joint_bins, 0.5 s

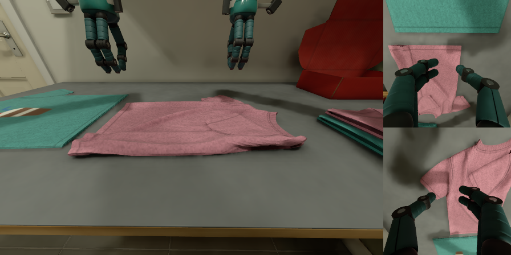R joints 111 48 -72 75 -85 93 52, 592 -118 132, 0 1 -100, -100 1 0, 45, tips 0 -31 145, 12 31 147, -12 30 147. L joints 102 61 -64 91 -87 97 53, 548 189 128, -1 0 -100, 100 -1 -1, 34, tips 0 26 145, 12 -25 146, -12 -25 146. Torso joints 410. Base. Head 0 31. Camera 189 0 161, 85 0 -52, 0 -100 0

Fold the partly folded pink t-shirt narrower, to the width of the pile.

123 97 122 65 118 116 91 90 128 128 128 128 128 128 128 128 128 119 115 121 103 115 115 113 73 128 128 128 128 128 128 128 128 128 128 128 128 128 128 128
